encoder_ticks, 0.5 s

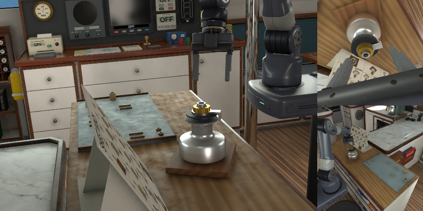R joints -36 25 90 12 48 146, 435 312 1099, 15 29 -94, -89 45 0, 77. Torso joints 581. Base. Camera 770 1362 1368, -16 -94 -30, -98 19 -6
1641,2333,3069,2180,2597,3713,77,581,0,0,2048

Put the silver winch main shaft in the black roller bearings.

1646,2247,3156,2181,2600,3706,80,581,0,0,2048
